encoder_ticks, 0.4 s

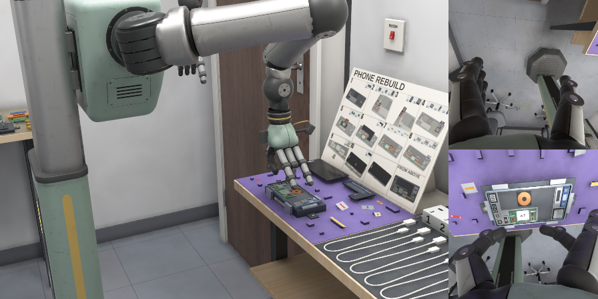R joints 101 29 -120 119 -67 -3 -93, 422 -150 70, 0 -6 -100, 0 -100 6, 52, tips 0 -36 132, 23 102 129, 0 34 133, -23 102 129. L joints 149 67 -137 133 -83 21 -122, 379 349 255, 0 0 -100, 0 -100 0, 126, tips 0 76 145, 23 -74 147, 0 -74 147, -23 -74 147. Torso joints 707. Base. Camera -225 -1324 632, 36 87 -34, 92 -40 -4
3202,2379,678,3406,1284,2008,993,52,0,-36,132,23,102,129,0,34,133,-23,102,129,3740,2812,492,3557,1098,2283,658,126,0,76,145,23,-74,147,0,-74,147,-23,-74,147,707,0,0,2048

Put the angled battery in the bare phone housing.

3205,2379,680,3406,1281,2014,994,53,0,-36,132,23,103,129,0,34,133,-23,103,129,3740,2812,492,3557,1098,2282,658,126,0,76,145,23,-74,147,0,-74,147,-23,-74,147,707,0,0,2048
